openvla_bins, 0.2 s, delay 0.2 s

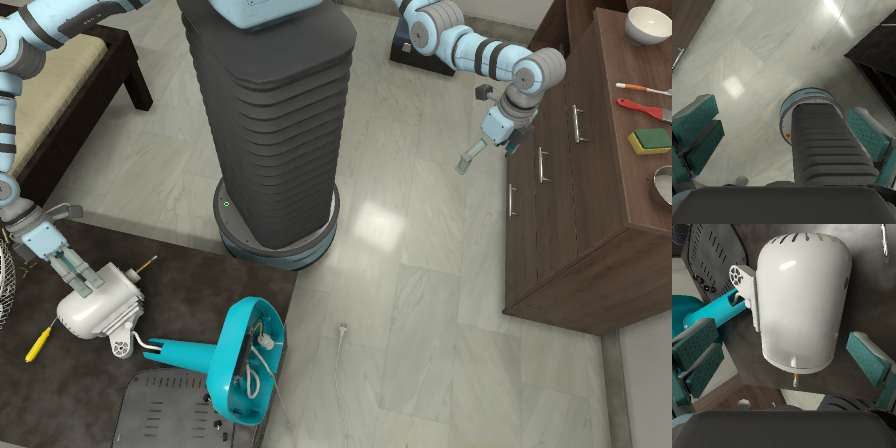R -507 114 857, 38 75 54, -65 -19 73, 120. L 308 -137 885, -8 47 88, -84 45 -32, 120. Camera 966, 9 -47 -88

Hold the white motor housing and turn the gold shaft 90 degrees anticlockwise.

132 142 141 128 128 129 246 128 128 128 128 128 128 255
